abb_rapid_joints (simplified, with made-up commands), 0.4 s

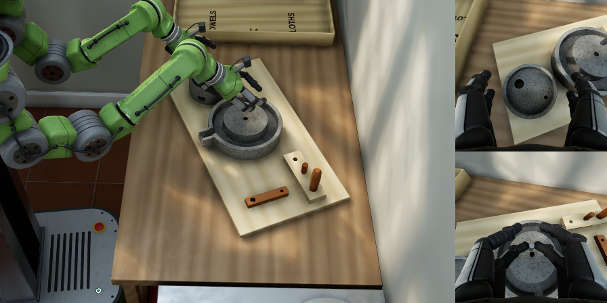R joints -26 6 43 70 140 89 -98, 664 24 154, 70 8 -71, 12 -99 0, 27, tips 18 -22 147, 18 21 147, -18 12 146, -18 -12 145. L joints 1 -18 39 103 34 -102 118, 556 195 119, 64 -3 -77, -6 -100 -1, 126, tips 18 74 147, 18 -74 147, -18 -74 147, -18 74 147. Torso joints 738. Base. Camera 420 -1074 1333, 10 61 -78, 99 -12 3
T_ROB_R: MoveAbsJ [-26.3,5.6,42.6,69.7,139.6,89.2,-98.2], v10, fine, tool0;
T_ROB_R: g_MoveTo 27.0;
T_ROB_R: Set_thumb [18.4,-21.6,146.8];
T_ROB_R: Set_index [18.4,21.4,146.8];
T_ROB_R: Set_middle [-18.4,11.7,146.1];
T_ROB_R: Set_ring [-18.4,-11.9,145.4];
T_ROB_L: MoveAbsJ [1.1,-18.4,39.2,103.4,34.2,-101.7,117.6], v10, fine, tool0;
T_ROB_L: g_MoveTo 126.1;
T_ROB_L: Set_thumb [18.4,74.0,146.6];
T_ROB_L: Set_index [18.4,-74.1,146.5];
T_ROB_L: Set_middle [-18.4,-74.1,146.5];
T_ROB_L: Set_ring [-18.4,74.0,146.6];
Set_torso [738.4];
Set_base [0.0,0.0,0.0];

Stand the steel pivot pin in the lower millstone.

T_ROB_R: MoveAbsJ [-26.5,5.4,42.6,69.6,139.1,89.3,-98.3], v10, fine, tool0;
T_ROB_R: g_MoveTo 27.2;
T_ROB_R: Set_thumb [18.4,-21.7,146.8];
T_ROB_R: Set_index [18.4,22.1,147.2];
T_ROB_R: Set_middle [-18.4,4.3,143.1];
T_ROB_R: Set_ring [-18.4,-4.1,142.2];
T_ROB_L: Set_ring [-18.4,74.1,146.5];
Set_base [0.1,0.0,0.0];
